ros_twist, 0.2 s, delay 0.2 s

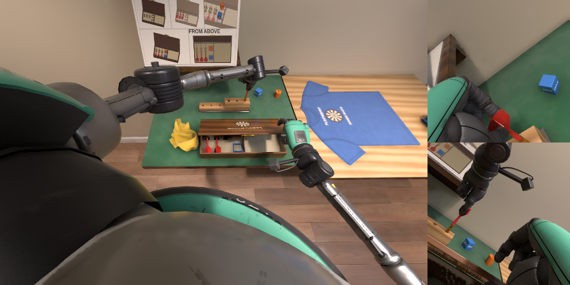R 469 -64 156, 57 27 -78, 71 33 63, 16, tips 15 25 124, 15 68 125, 6 43 74, -10 40 66, -21 39 60. L 667 118 138, 11 1 -99, -91 -40 -11, 0, tips 15 -43 121, 17 -56 125, 7 -45 63, -10 -42 56, -22 -42 51. Base. Head 24 59. Camera 59 26 637, 46 21 -86, 41 -91 0

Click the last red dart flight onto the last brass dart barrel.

right_twist: {linear: {x: 0.000, y: 0.000, z: 0.000}, angular: {x: 0.00, y: 0.00, z: 0.00}}
right_gripper: {position: 0.014}
right_thumb: {thumb_x: 0.000, thumb_y: 0.000, thumb_z: 0.000}
right_index: {index_x: 0.000, index_y: 0.000, index_z: 0.000}
right_middle: {middle_x: 0.000, middle_y: 0.000, middle_z: 0.000}
right_ring: {ring_x: 0.000, ring_y: 0.000, ring_z: 0.000}
right_little: {little_x: 0.000, little_y: 0.000, little_z: 0.000}
left_twist: {linear: {x: 0.005, y: 0.003, z: 0.060}, angular: {x: 0.00, y: 0.00, z: 0.00}}
left_gripper: {position: 0.000}
left_thumb: {thumb_x: 0.000, thumb_y: 0.000, thumb_z: 0.000}
left_index: {index_x: 0.000, index_y: 0.000, index_z: 0.000}
left_middle: {middle_x: 0.000, middle_y: 0.000, middle_z: 0.000}
left_ring: {ring_x: 0.000, ring_y: 0.000, ring_z: 0.000}
left_little: {little_x: 0.000, little_y: 0.000, little_z: 0.000}
cmd_vel: {linear: {x: 0.000, y: 0.000}, angular: {z: 0.00}}
head: {pan: 0.00, tilt: 0.00}
